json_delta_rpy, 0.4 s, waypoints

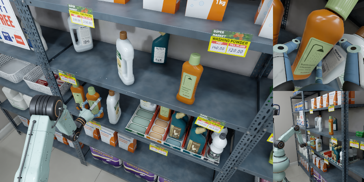R 636 152 154, 100 -2 3, -2 -100 -2, 92, tips 0 -56 147, 45 29 148, -45 29 147. Base. Camera -38 -436 1071, 66 30 -69, 41 -91 0

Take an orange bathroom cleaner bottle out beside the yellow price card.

{"arm": {"position": {"x": 21.5, "y": 20.9, "z": -14.8}, "rotation": {"roll": 0.5, "pitch": 0.2, "yaw": 0.9}, "grip": 0.55, "thumb": {"thumb_x": 0.0, "thumb_y": 30.0, "thumb_z": -4.0}, "index": {"index_x": -13.6, "index_y": -21.9, "index_z": -3.0}, "middle": {"middle_x": 12.1, "middle_y": -16.2, "middle_z": -1.9}}, "base": {"forward": 0.2, "left": 0.1, "turn_left": 0.0}}
